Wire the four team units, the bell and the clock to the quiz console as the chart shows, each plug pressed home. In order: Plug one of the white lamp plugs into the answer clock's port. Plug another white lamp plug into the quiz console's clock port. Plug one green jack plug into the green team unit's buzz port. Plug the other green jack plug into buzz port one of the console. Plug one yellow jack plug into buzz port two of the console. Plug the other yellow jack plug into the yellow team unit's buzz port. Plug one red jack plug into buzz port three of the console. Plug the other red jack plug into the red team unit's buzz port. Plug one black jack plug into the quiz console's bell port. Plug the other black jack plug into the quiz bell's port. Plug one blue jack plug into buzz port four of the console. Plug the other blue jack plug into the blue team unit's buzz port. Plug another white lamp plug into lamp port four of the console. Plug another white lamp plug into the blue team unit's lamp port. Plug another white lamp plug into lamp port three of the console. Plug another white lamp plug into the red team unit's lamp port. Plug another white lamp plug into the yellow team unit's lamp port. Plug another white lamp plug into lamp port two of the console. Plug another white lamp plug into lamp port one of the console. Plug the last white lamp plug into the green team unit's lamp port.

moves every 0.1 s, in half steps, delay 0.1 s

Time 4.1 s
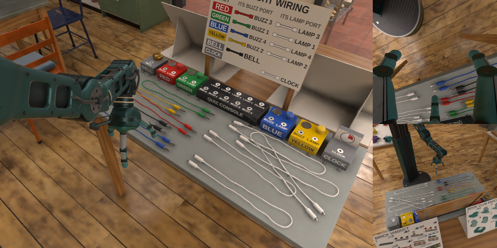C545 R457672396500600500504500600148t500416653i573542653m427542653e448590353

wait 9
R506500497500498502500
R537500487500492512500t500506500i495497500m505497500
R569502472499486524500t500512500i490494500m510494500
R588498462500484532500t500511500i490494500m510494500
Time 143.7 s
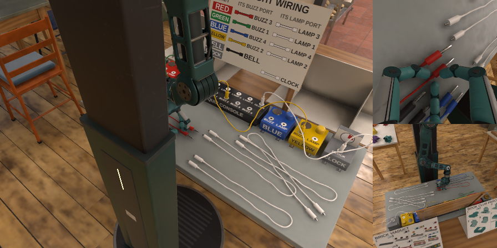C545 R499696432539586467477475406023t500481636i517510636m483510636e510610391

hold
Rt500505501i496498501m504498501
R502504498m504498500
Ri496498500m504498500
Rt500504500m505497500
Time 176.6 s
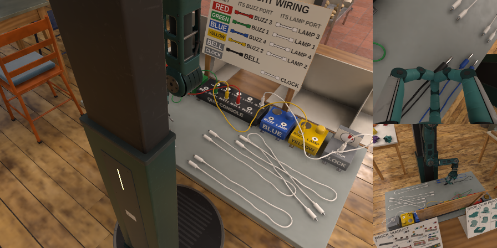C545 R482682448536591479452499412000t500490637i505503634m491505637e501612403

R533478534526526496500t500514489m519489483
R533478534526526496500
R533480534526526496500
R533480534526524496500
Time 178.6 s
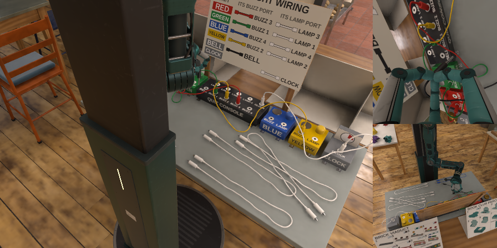C545 R517658485548582530412547512000t500490637i505503634m492505638e496612407

R530478524522520497500
R523484517516516498500
R513492508510508499500
hold
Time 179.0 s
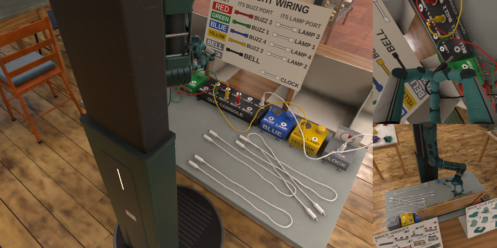C545 R524654490554576535416545532000t500490637i505503634m492505638e495612412

R500500500
hold
hold
hold
R504524497510508503500
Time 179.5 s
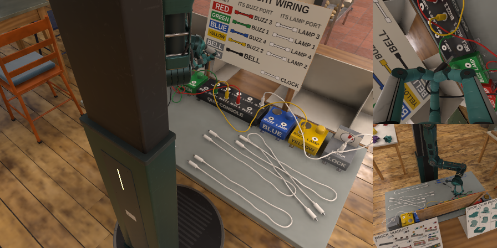C545 R524653491555576536417544533000t500490637i505503634m492505638e495612412

R509546495523518503500
R513556492529522504500
R511552494527520504500t500516487i485492486m521488480
R507540495517512504500t500514489i487493489m519489483
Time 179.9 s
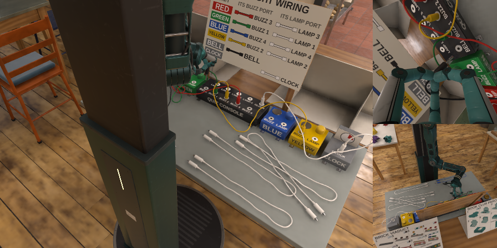C545 R526661490557572540420538547000t500490637i505503634m492505638e495612413

R504526497t500516487i485492486m521488480
R500512500t500516488i486492487m520488481
R500506500t500515489i487493489m519489483
hold
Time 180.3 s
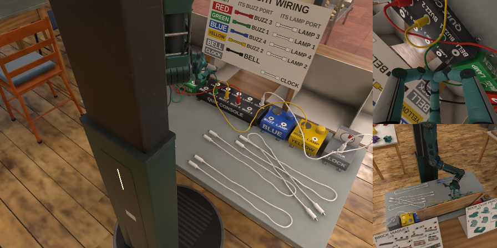C545 R527667490558569542422533554000t500490637i505503634m492505638e494612414

Ri487493488
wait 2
R500502500
R500506498
R500510498
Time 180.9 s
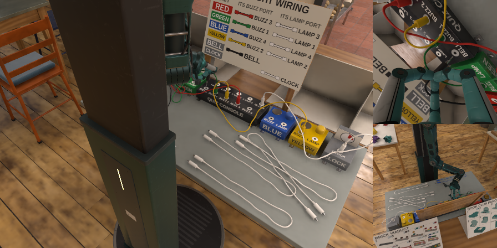C545 R527667490558570542422533553000t500491638i505503634m492505638e494612414

R500512498
R500512500
R500512500
R498510498
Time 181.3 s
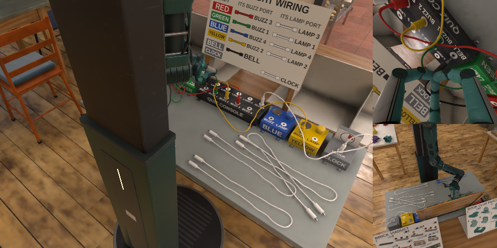C545 R527669489558569542422533553000t500491638i505503634m492505638e494612414

R494508497
R491508495
R493508495
R493508495
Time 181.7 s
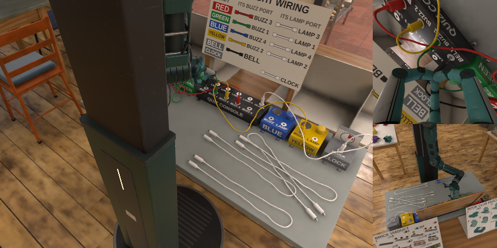C545 R526671489558569542422533553000t500491638i505503634m492505638e494612415

R493508495
R495510497
R498514498t500517486i485491485m522488479
R500516498498500500500t500518485i483490483m523486477
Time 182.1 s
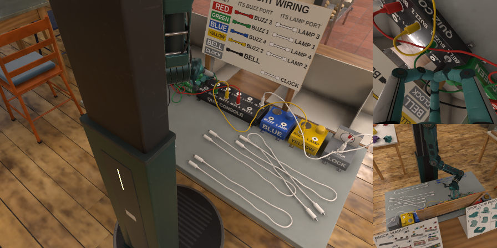C545 R525673488558569543422533554000t500491637i505503634m492505638e494612415

R502516500t500520483i481489480m525485473
R502514500
R500518498
R499520496
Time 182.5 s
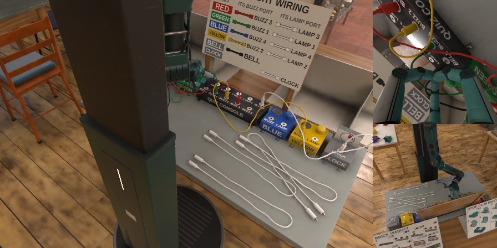C545 R525675488559569543422533554000t500491637i505503634m492505638e493612416

R499524496
R500524498
R500522498
R500518498
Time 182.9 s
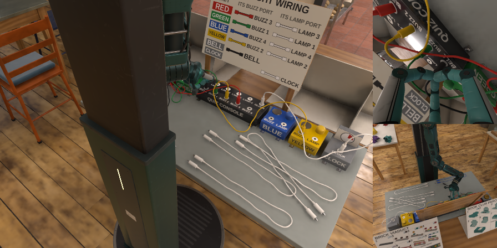C545 R525677488559569543422533554000t500491637i505503634m492505638e493612417

R499516496
hold
hold
R500506500498500500500t500517485i484491483m523487477
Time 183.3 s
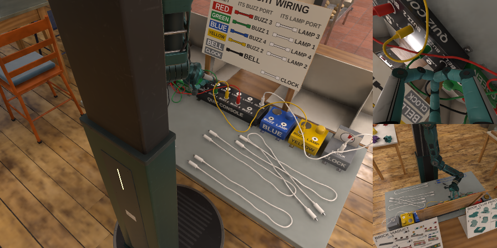C545 R525677488559568543423533554000t500491637i505503634m492505638e493612418

R498496500500500500500t500507493i494497493m511493488
R498494502t500494498i507504500m497502496
R496492501t500489500i512507502m491505498
R487482492t500489501m490506500
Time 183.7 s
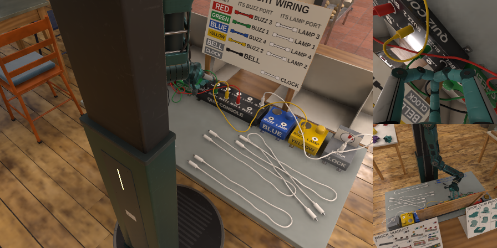C545 R525677488559568543423533554001t500490636i506503634m492505637e493612417

R475474481t500493501m490506502
R466462474t500498500m493504501
R462460471498498500500t500501499m498501500
R462480473489492506500m501499500
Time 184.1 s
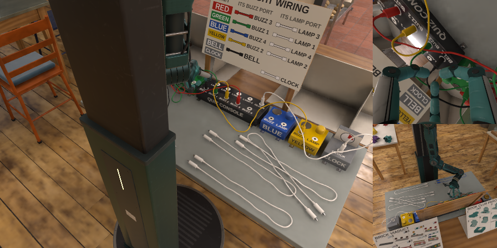C545 R520672485559568543423533554024t500479637i516509636m481511636e494612413

R466504476477486509500
R471518478471482512500m502499500
R471520478469482512500
R471518478469482512500
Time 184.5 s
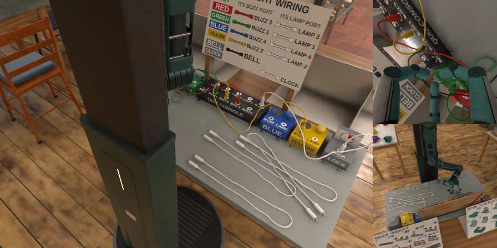C545 R513671480552577538417535542023t500480636i517510636m482510636e495612408

R471516478471482512500
R473518478472482514500
R473518478472482514500
R473516478472482514500
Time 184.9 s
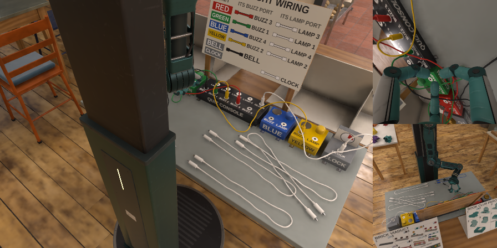C545 R506675475540588526409534523023t500481636i517510636m482510636e496612407

R471514478470480514500
R472514476470480514500
R472514476471480512500
R472514476471482512500
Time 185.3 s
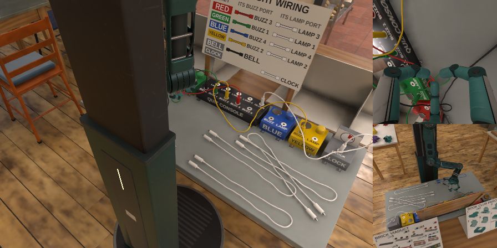C545 R500678469528595511404528504023t500481636i517510636m482510636e496612406

R473514478472482514500
R472514476472480514500
R474512475472480514500
R474512475472480514500
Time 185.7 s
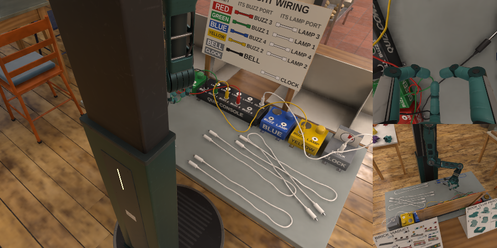C545 R493682463518598493403517483023t500481636i517510636m483510636e496612408

R474512475472482516500
R474510473472482516500
R474508475474480514500
R474508475474480514500
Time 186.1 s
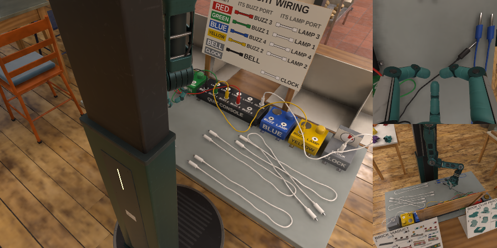C545 R488684458511597477405503470023t500481636i517510636m483510636e495612409

R476506475472480516500
R476502475472480516500
R476500475474482516500
R479498479478484513500
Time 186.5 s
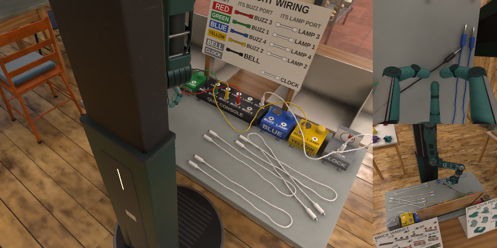C545 R482685451506590457412484456023t500481636i517510636m483510636e493612412

R486498484483488510500
R493500491491494505500
hold
hold
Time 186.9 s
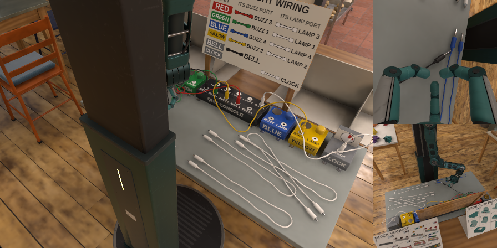C545 R480684448504586449416474452023t500481636i517510636m483510636e493612413

hold
hold
R505522477500506500500
R510544458500510500500
R510548456500508500500
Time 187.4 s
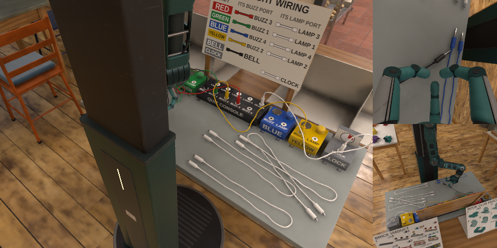C545 R480686447503586449416474453023t500481636i517510636m482510636e493612412

R504536471
R501526482
R499520490
R499512496
